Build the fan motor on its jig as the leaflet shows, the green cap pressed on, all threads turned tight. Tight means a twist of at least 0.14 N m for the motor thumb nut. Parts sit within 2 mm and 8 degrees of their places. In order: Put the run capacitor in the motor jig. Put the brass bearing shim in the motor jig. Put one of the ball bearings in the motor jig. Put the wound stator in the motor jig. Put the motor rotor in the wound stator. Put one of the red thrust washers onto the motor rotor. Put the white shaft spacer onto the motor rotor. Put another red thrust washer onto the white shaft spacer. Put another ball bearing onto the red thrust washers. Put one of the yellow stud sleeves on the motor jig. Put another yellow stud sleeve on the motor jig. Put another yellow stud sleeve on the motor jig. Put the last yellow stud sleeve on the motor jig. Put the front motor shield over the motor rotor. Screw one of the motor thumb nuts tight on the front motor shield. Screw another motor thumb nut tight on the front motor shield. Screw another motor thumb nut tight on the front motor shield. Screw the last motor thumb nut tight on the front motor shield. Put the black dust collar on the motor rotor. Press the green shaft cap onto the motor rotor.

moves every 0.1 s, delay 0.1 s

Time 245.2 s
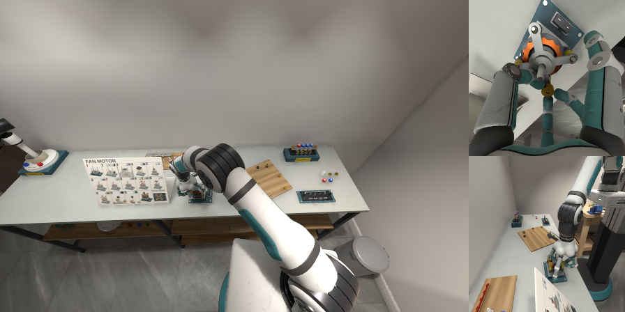C550 R438715364501600500471500404023t500480632i590471644m513515632r491516632l410471644e493585311

Ri513495492m499500501r498500501l487496492
Ri513496492l483494489
Ri512496491m499500500l489496493
Ri509497493l493498495
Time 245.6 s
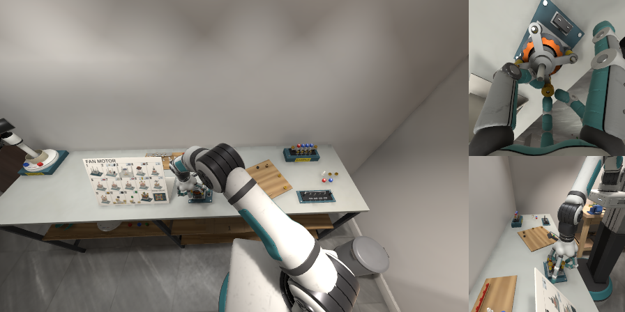C550 R438715364501600500471500404025t500480633i603466637m513516633r489517633l395466636e493585311

Ri508497494l494498495
R501498498500495500500
R502498498500480500500
R502499498500465501500i501500499
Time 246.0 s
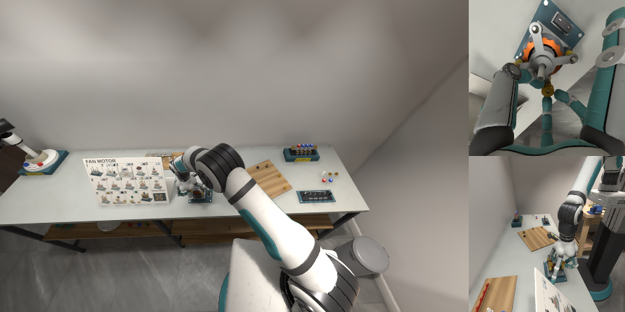C550 R438715364501600500474500403025t500480633i612463630m512516633r488517633l389464631e494585311

R502499499500459501500
R501499499500464500500
R501499499500480500500
R501499498500494500500
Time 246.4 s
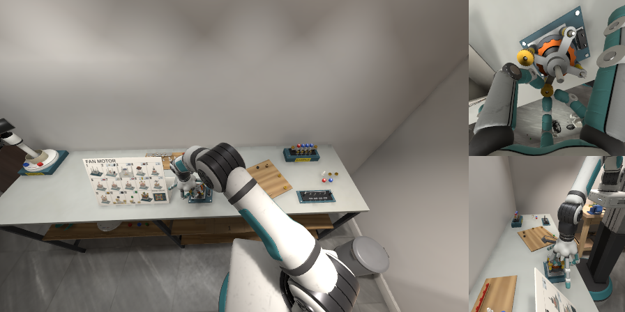C550 R438715364500600500527500404025t500480633i612463629m512516633r488517633l388464630e494584311

hold
hold
R501498499t500503500m498498500r501498500
Rt500505500m497496500r503496500
Rt500505500r503495500
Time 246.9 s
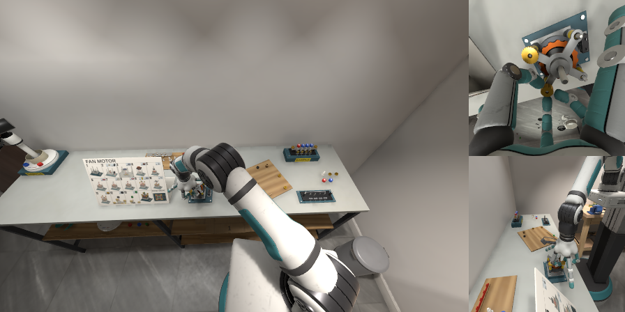C550 R439715364500600500532500405023t500481633i613463629m512516633r489516633l388464630e494584311

R501499499t500501500m497496500r503495500
Rm499500500r503495500
Rt500510493i498501502m495493494r505493494l502501502
Rt500519484i494502505m490486486r510487486l506502505
R501500499500502500500t500522480m488484483r511484482
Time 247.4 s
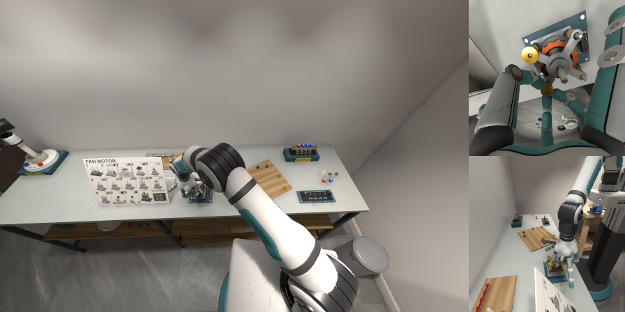C550 R438715364500600500532500405016t500483633i612463629m510513633r491512634l388464630e494584311

R501499499500511500500t500521481i494502505l506502505
R501499499500522500500t500522481i494502505m488483484r511483483l506502505
R501499499500527500500t500524478i494502505m486482481r512481480l506502505
R502499498500528500500i494502504l506502504
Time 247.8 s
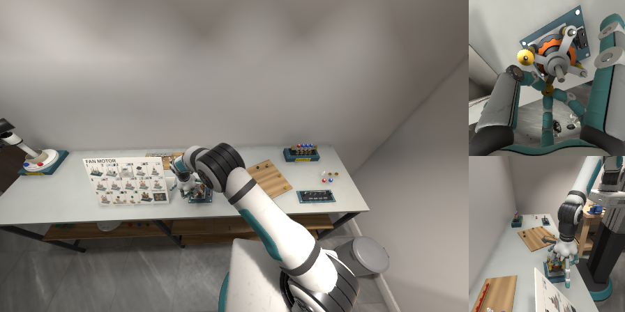C550 R438715364500600500511500401015t500485633i605466636m511512632r494513633l396466636e494584311

R502499498500528500500t500524477i494502504m484482480r510480480l506502504
R502499498500526500500i493502504l507502504
R502499498500517500500i493502504l507502504
Ri493502504l506502504
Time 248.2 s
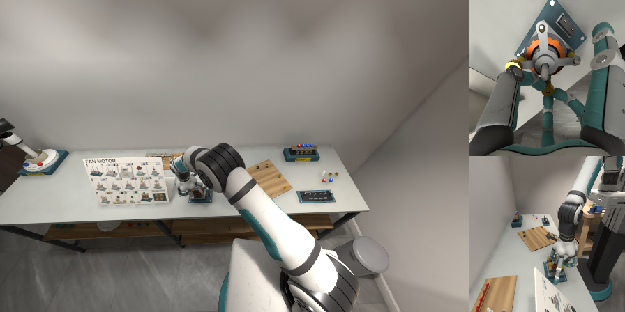C550 R438715364500600500476500403015t500485633i598468640m511512632r494513633l402468641e494584311

Ri493502504l505502503
hold
hold
R501499499500500500500
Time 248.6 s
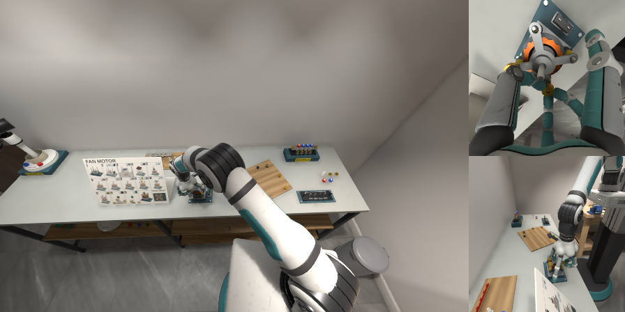C550 R438715364500600500471500404015t500485633i591470645m512512633r494513633l408470644e494584311

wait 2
Rm483482480r509479480l501500500
Rt500516487m489488489r506487489
Rt500503498m498498498r501497498l499500500
Rt500499500m500500501r500501500l499500500
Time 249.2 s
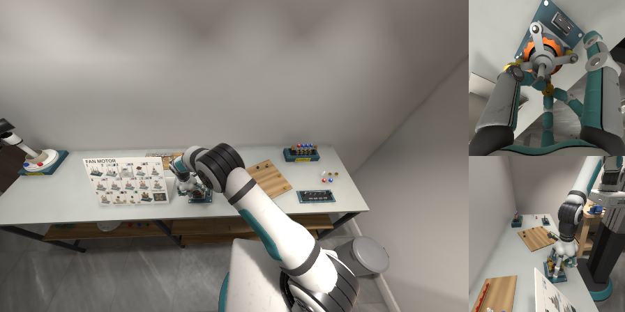C550 R438715364500600500472501404015t500484633i589471645m512512633r494513633l410471645e494584311

Rm500501500
Rt500499500m500501500r499501500
Rt500499499m501501499
Rt500496499m502503499r497503499
Rt500495499m503504499r497503499
Rt500497500m502503500
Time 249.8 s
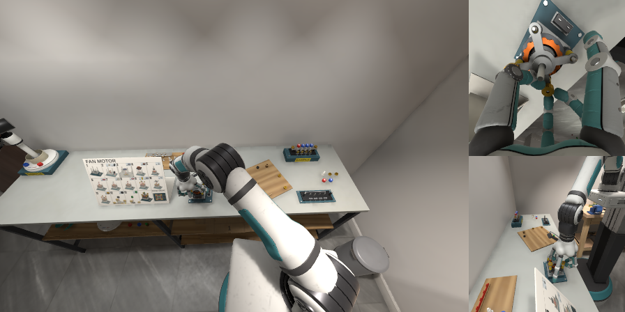C550 R438715364500600500471500404022t500481633i589471645m514515632r492516633l409471645e494585311

Ri511496493m499501500r497501500l490496494
Rt500501500i513496492l488496492
Ri513496492m498500500r498499500l488496492
Ri512496491m498500500l490497492
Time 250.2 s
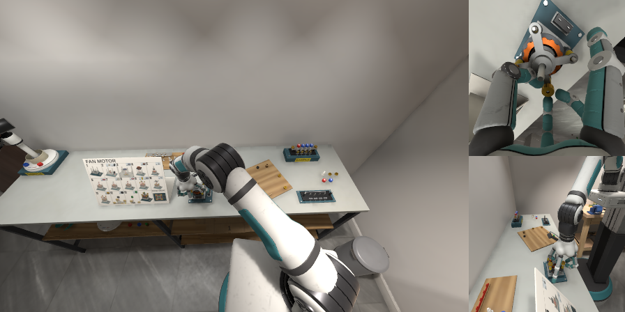C550 R438715364500600500471500404026t500479633i596468641m514517632r489517632l402468641e494585311

Ri510497493l489497491
Ri508497493l491497493
R501492498t500498500i506498495m501502500r498502500
R502475498
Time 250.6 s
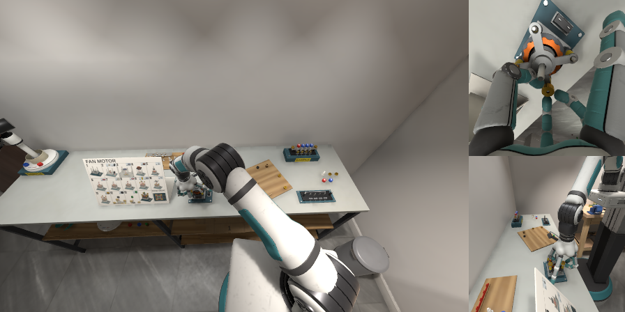C550 R438715364500600500471500404025t500479632i610464632m512517632r488517632l390464631e494584311

R507462499500501500500t500498500
R520460503500502500500i504499496
R533469508499504500500
R545487513499508500500
